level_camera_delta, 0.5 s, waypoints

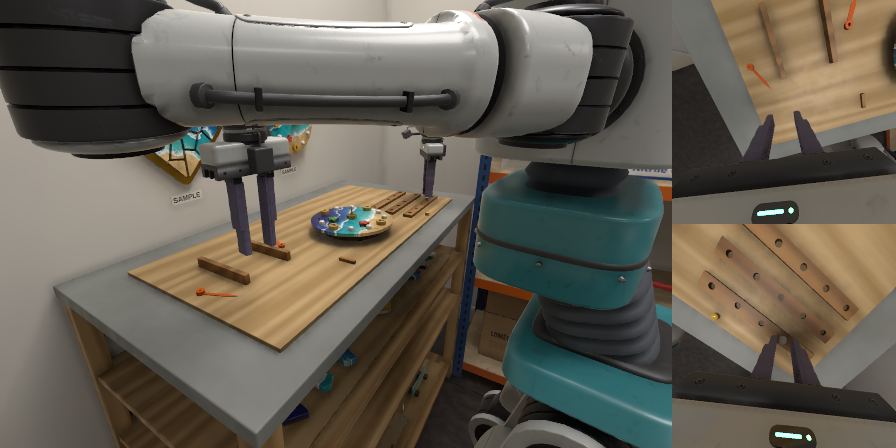R 305 289 1076, 0 100 0, 5 0 100, 26. L -136 213 499, 0 100 0, 68 0 73, 37. Base. Camera 334, -1 35 94, 100 2 0

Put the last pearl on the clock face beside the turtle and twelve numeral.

R500513498500500500474 L500500500 B500500500
